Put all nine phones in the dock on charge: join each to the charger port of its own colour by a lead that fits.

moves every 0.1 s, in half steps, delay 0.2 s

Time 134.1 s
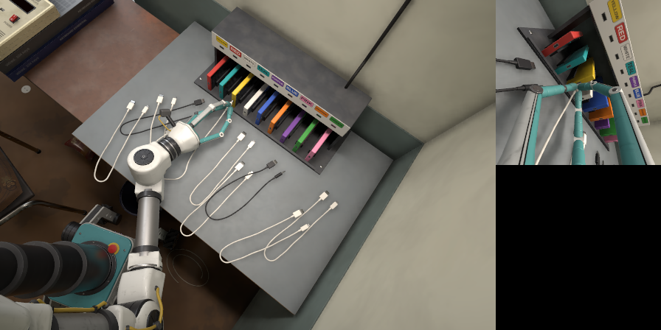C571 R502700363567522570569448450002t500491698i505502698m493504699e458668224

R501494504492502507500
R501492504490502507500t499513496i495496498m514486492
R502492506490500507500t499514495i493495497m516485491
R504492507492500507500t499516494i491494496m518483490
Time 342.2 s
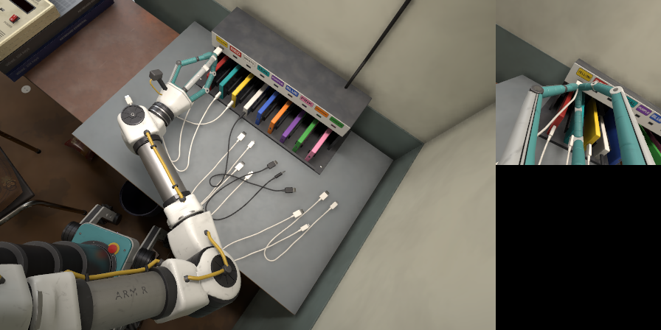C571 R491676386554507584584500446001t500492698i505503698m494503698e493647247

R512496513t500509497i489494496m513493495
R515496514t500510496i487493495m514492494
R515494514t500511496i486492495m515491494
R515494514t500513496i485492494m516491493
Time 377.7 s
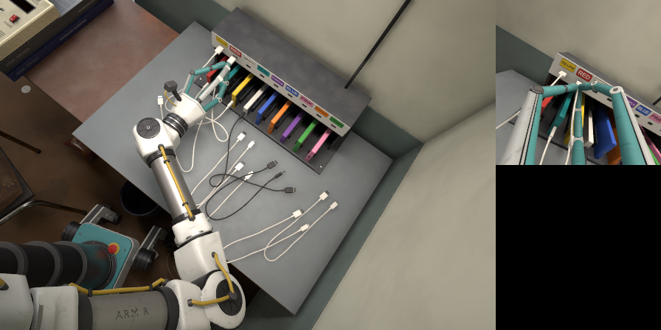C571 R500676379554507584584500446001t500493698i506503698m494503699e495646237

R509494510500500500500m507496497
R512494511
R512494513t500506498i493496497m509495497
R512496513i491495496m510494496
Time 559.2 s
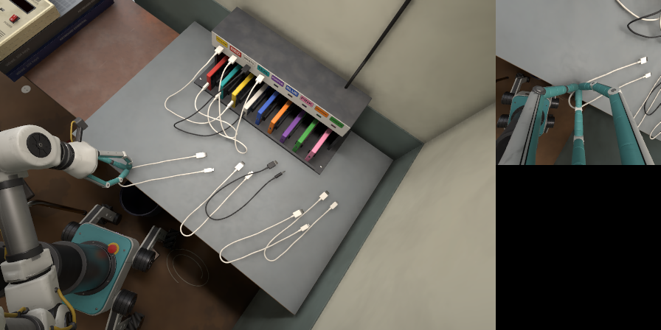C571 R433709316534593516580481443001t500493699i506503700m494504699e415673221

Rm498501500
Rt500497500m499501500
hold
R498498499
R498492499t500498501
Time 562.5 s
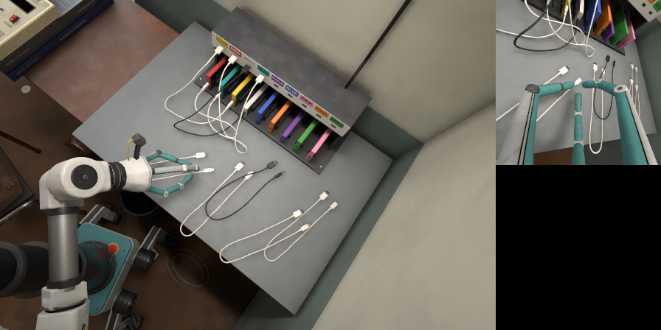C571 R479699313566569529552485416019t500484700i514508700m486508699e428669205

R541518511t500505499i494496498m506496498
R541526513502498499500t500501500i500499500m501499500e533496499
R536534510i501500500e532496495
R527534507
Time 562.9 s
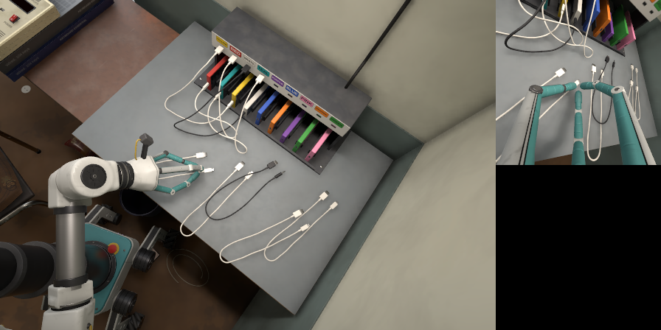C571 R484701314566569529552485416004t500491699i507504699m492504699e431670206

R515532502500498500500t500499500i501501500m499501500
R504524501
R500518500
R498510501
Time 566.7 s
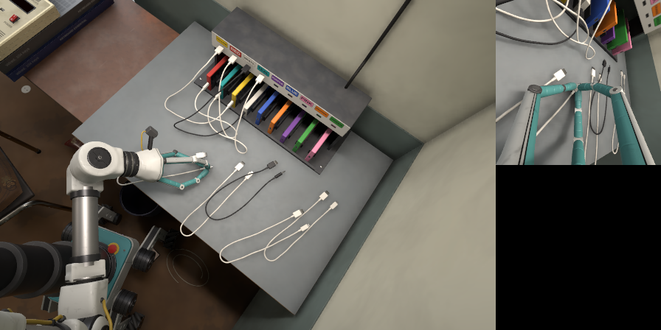C571 R488707317578560516547460421003t500489699i505503698m493504699e433672217

R498482501
hold
Ri500499500m503495498
hold
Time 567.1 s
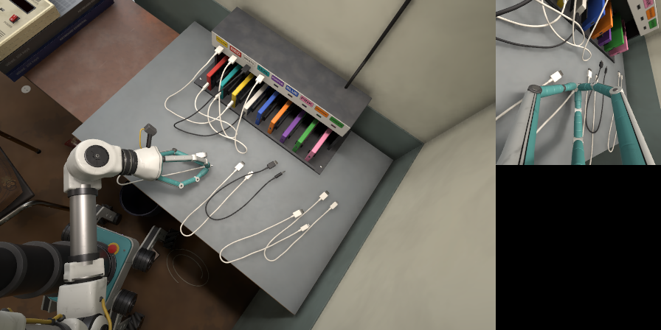C571 R488704318578560516547460421003t500489699i505503698m493503699e433673217

hold
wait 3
R510490499501494498500t500508497i495496497m508492496
R526484497503486495500t500509496i493495496m509491495e543488469
R549476496503476491500t500511496i492495497m510490495e571476444
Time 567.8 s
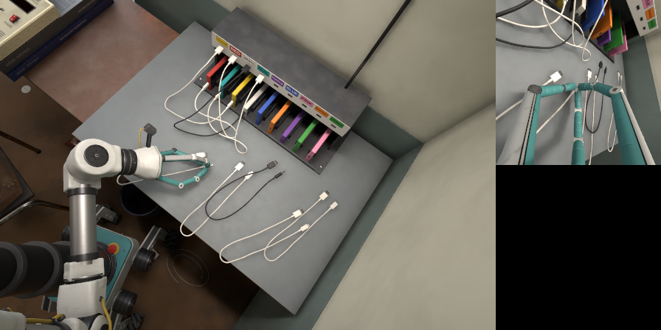C571 R488703318578560516547460421004t500489699i505502698m493503699e433673217

R567470495507468488500i493496498m510490495e595462426
R579466498507462488500e607448416
R584466502508460485500e615436416
R586470508508458485500
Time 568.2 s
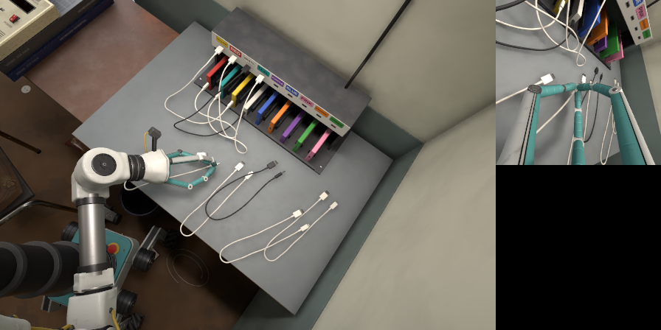C571 R496700318578556528555460427001t500490698i503501697m493503698e445668207

R586476514508458485500
R586484523508458485500
R584492530506456486500e603422459
R579500541506456486500e584436473
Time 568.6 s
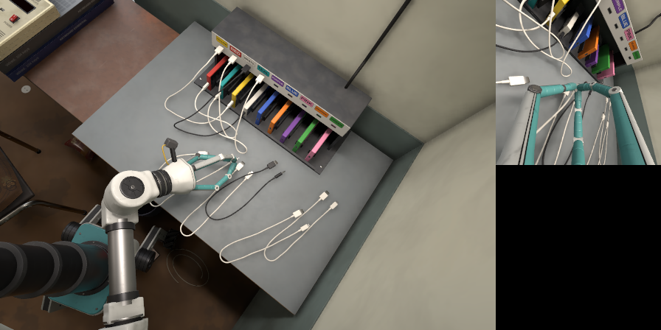C571 R510695320574548547567457439001t500490698i503501697m493503698e462657196

R571508550507458488500i495497498m510489495e550464492
R554514563507468490500e524496518
R534520571504478493500
R507520579
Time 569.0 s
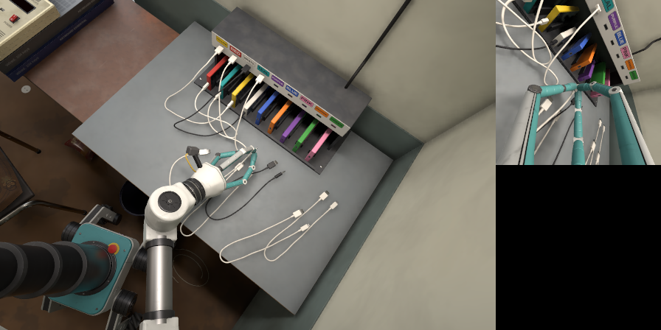C571 R521695327566541563575454452001t500490698i503501697m493503699e472650193

R484520582
R468512570
R461506553e488526545
R468500532
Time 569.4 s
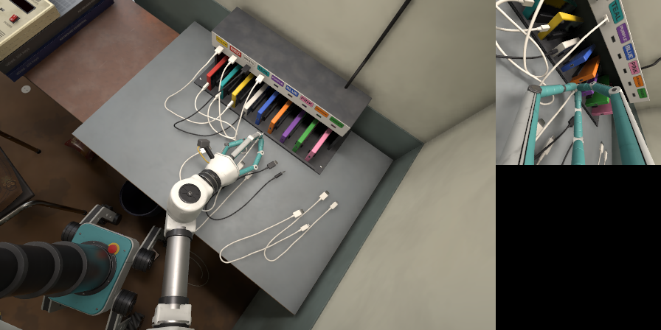C571 R524698339561538570578452459001t500490698i503501697m493503699e472654201

R477498519t500509497i491496496m513493495
hold
hold
hold
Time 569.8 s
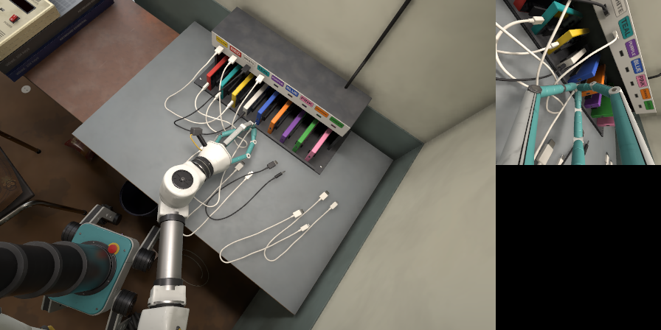C571 R519699346561538570578452459001t500490698i503501697m494504699e470658207

R496498499
hold
hold
hold
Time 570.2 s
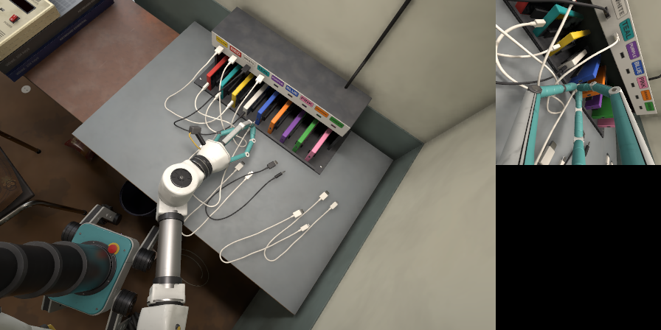C571 R519699347560538570578452459001t500490698i503501697m494504699e470658208

hold
hold
hold
hold
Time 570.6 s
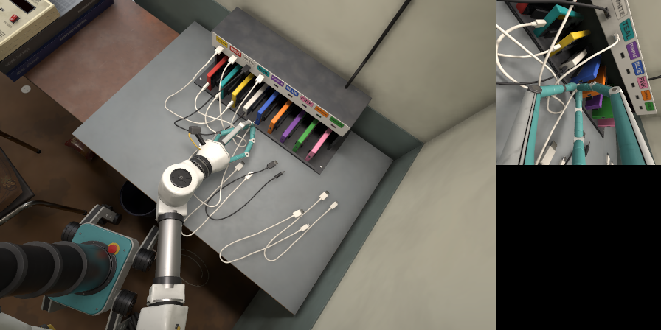C571 R519699347560538570578452459001t500490698i503501697m494504699e470658208

hold
hold
hold
hold
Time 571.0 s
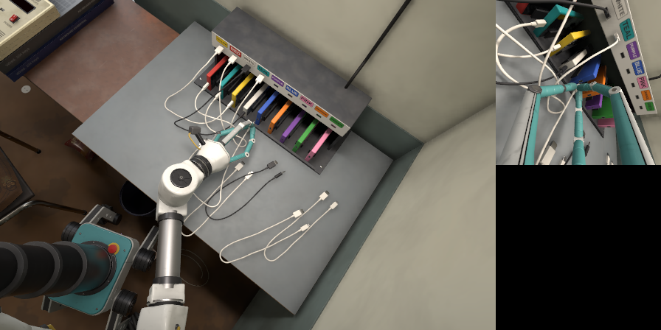C571 R519699347560538570578452459001t500490698i503501697m494504699e470658207

hold
hold
hold
R499498502506502498500
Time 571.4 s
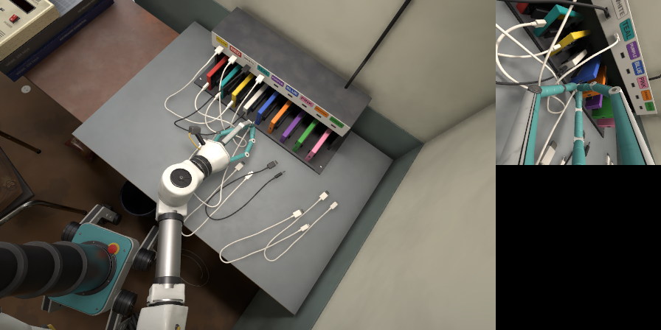C571 R519699347560538570578452459001t500490698i503501697m494504699e470658207

R499498504509504495500
R500500506511506495500
R498502507510508493500
R500500506509506495500
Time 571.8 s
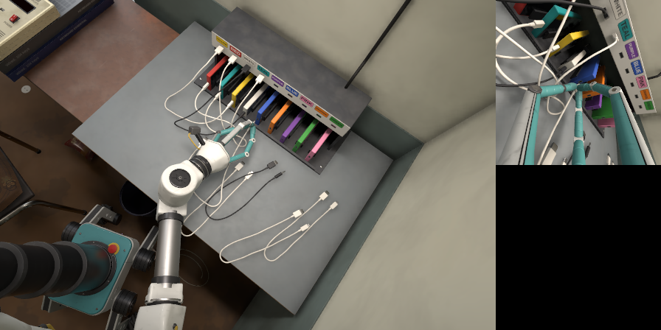C571 R519699347562535570576453456001t500490698i503501697m494504699e467660208

R500500506
R502498506
R504498505
R505500503
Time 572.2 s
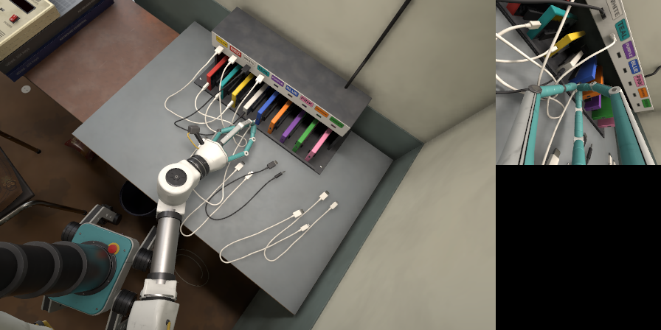C571 R520699348565531570574453452001t500490698i503501697m494504699e463663210

R503500503
R502500501
R501498502
R501498502498500501500
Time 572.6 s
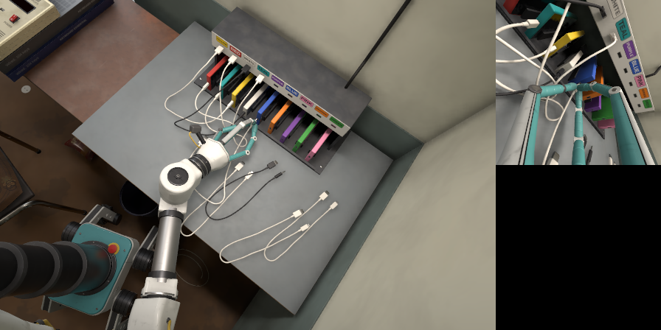C571 R521700349565531570574453452001t500490698i503501697m494504699e463663211

R501498504496500501500
R501496504495500504500
R504496505493500506500t500510497i491495496m513492494
R504494505492500507500t500511496i489494495m515491493
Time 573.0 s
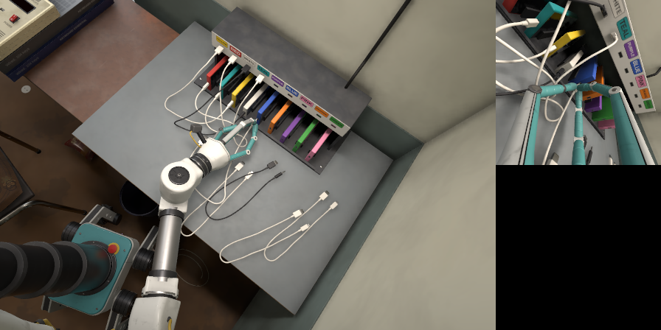C571 R521700349564533569574453453001t500490698i503501697m494504699e464663211

R504494507490500507500t500513496i487493494m517489492
R503494510490500507500i486493493
R505494509490500507500t500513496
R505494511490500507500m517488492
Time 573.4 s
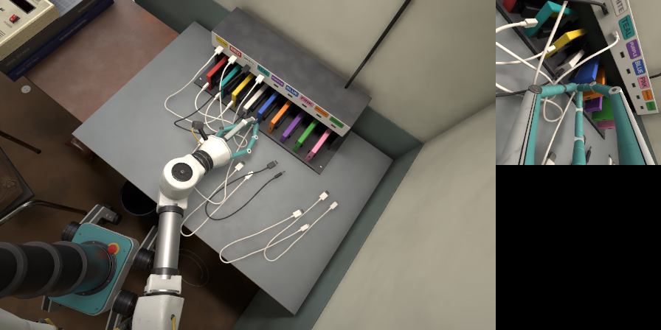C571 R521700350563537568576454455000t500491698i502501697m495505699e467662212

R505494511490500507500
R508496512492500507500
R508498514493500504500
R508500512
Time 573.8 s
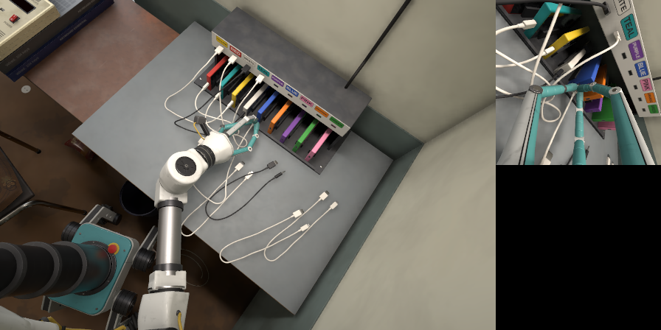C571 R522699350561544566578454457000t500492698i501501696m496506698e471660214

Rt500511496i488494495m514486492
Rt500506498i493498498m507490496
Rt500495502i507506504m496497502
Rm499495502
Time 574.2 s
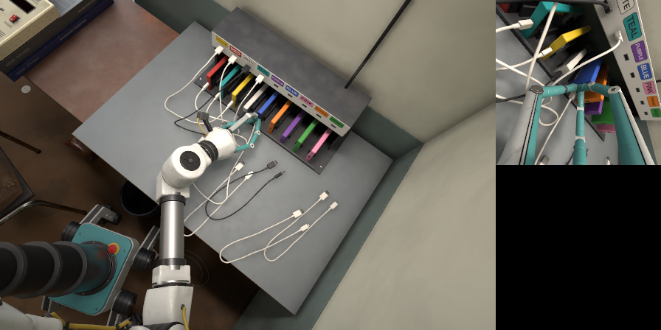C571 R523699352561546565579454458000t500493697i501498695m500506698e473659215

Rt500502500i500503502m501494499
Rt500509497i492498498m510492495
Rt500510497i490497497m512492494
Rt500498501i502503502m501499500
